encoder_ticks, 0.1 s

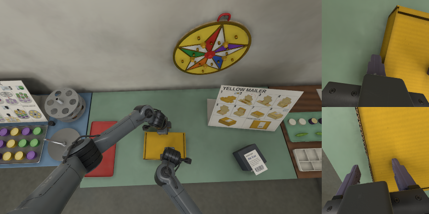R joints -17 -8 -36 91 58 -70 -114, 266 -42 83, 5 1 -100, 100 0 5, 70. L joints 36 6 -67 55 -53 -34 19, 426 -33 74, 0 -26 -97, -100 0 0, 0. Torso joints 650. Base. Head 0 69. Camera 216 0 977, 36 0 -93, 0 -100 0
1858,1958,1641,3080,2706,1257,752,70,2457,2119,1288,2678,1450,1656,2262,0,650,0,0,2048,2049,2830

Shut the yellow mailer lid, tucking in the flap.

1867,1975,1617,3097,2741,1233,743,70,2458,2120,1291,2685,1444,1652,2267,0,650,0,0,2048,2051,2829
